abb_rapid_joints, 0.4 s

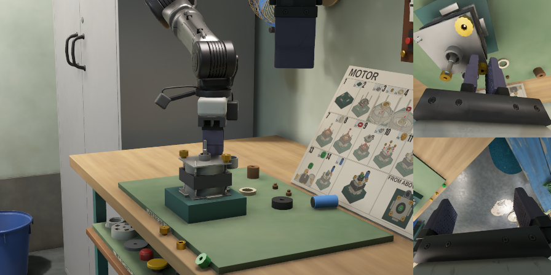R joints 52 61 -60 122 73 -95 55, 420 -300 361, 0 0 -100, 0 -100 0, 94. L joints 26 54 -77 120 38 -75 -110, 284 238 129, 0 0 -100, -2 100 0, 16. Torso joints 590. Base. Camera 400 -1014 418, -10 97 -21, 99 10 0
T_ROB_R: MoveAbsJ [51.7,61.3,-60.3,122.0,72.7,-95.0,55.2], vmax, fine, tool0;
T_ROB_R: g_MoveTo 94.0;
T_ROB_L: MoveAbsJ [26.1,53.7,-76.9,119.7,37.9,-74.7,-109.7], vmax, fine, tool0;
T_ROB_L: g_MoveTo 15.8;
Set_torso [590.5];
Set_base [0.0,0.0,0.0];

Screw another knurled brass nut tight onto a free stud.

T_ROB_L: MoveAbsJ [35.8,54.4,-88.9,119.7,39.4,-70.8,-156.2], vmax, fine, tool0;
T_ROB_L: g_MoveTo 8.6;
